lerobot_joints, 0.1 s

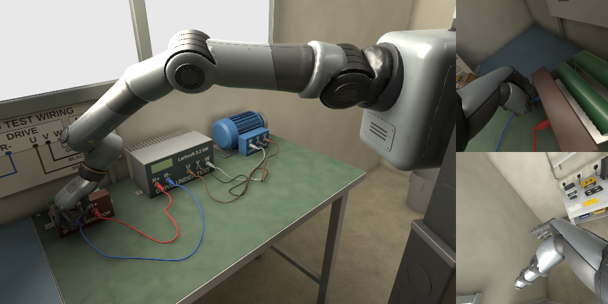R joints 6 86 51 122 -100 92 -56, 449 -307 566, 76 52 -39, 42 -85 -32, 96, tips 17 -13 122, 29 106 123, 6 107 125, -18 107 121. L joints 26 103 -93 54 -75 40 -86, 205 843 55, 9 5 -100, 57 -82 1, 6, tips 16 -36 123, 24 -58 124, 6 -59 123, -14 -43 56. Torso joints 676. Base. Camera -474 518 566, 88 -11 -46, -14 -99 -3
{"right_j1.pos": 5.8, "right_j2.pos": 86.1, "right_j3.pos": 51.0, "right_j4.pos": 121.7, "right_j5.pos": -99.6, "right_j6.pos": 91.8, "right_j7.pos": -56.1, "right_grip.pos": 100, "right_thumb_x.pos": 16.8, "right_thumb_y.pos": -12.7, "right_thumb_z.pos": 121.9, "right_index_x.pos": 29.1, "right_index_y.pos": 106.0, "right_index_z.pos": 123.5, "right_middle_x.pos": 5.6, "right_middle_y.pos": 107.0, "right_middle_z.pos": 124.6, "right_ring_x.pos": -18.0, "right_ring_y.pos": 106.8, "right_ring_z.pos": 121.1, "left_j1.pos": 26.1, "left_j2.pos": 103.3, "left_j3.pos": -92.8, "left_j4.pos": 53.9, "left_j5.pos": -74.9, "left_j6.pos": 39.7, "left_j7.pos": -85.7, "left_grip.pos": 6, "left_thumb_x.pos": 16.2, "left_thumb_y.pos": -36.3, "left_thumb_z.pos": 123.4, "left_index_x.pos": 24.5, "left_index_y.pos": -57.8, "left_index_z.pos": 124.4, "left_middle_x.pos": 5.6, "left_middle_y.pos": -59.1, "left_middle_z.pos": 123.4, "left_ring_x.pos": -13.5, "left_ring_y.pos": -42.7, "left_ring_z.pos": 56.4, "t1.pos": 675.6, "forward.pos": 0.0, "left.pos": 0.0, "turn_left.pos": 0.0}

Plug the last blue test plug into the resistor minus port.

{"right_j1.pos": 5.8, "right_j2.pos": 86.2, "right_j3.pos": 50.9, "right_j4.pos": 121.6, "right_j5.pos": -99.6, "right_j6.pos": 91.7, "right_j7.pos": -56.0, "right_grip.pos": 100, "right_thumb_x.pos": 16.8, "right_thumb_y.pos": -12.7, "right_thumb_z.pos": 121.9, "right_index_x.pos": 29.1, "right_index_y.pos": 105.9, "right_index_z.pos": 123.5, "right_middle_x.pos": 5.6, "right_middle_y.pos": 107.0, "right_middle_z.pos": 124.6, "right_ring_x.pos": -18.0, "right_ring_y.pos": 106.8, "right_ring_z.pos": 121.1, "left_j1.pos": 26.1, "left_j2.pos": 103.5, "left_j3.pos": -92.8, "left_j4.pos": 54.5, "left_j5.pos": -75.2, "left_j6.pos": 39.3, "left_j7.pos": -85.1, "left_grip.pos": 0, "left_thumb_x.pos": 16.2, "left_thumb_y.pos": -35.3, "left_thumb_z.pos": 123.4, "left_index_x.pos": 24.5, "left_index_y.pos": -58.8, "left_index_z.pos": 124.4, "left_middle_x.pos": 5.6, "left_middle_y.pos": -60.0, "left_middle_z.pos": 123.4, "left_ring_x.pos": -13.4, "left_ring_y.pos": -42.8, "left_ring_z.pos": 56.4, "t1.pos": 675.6, "forward.pos": 0.0, "left.pos": 0.0, "turn_left.pos": 0.0}
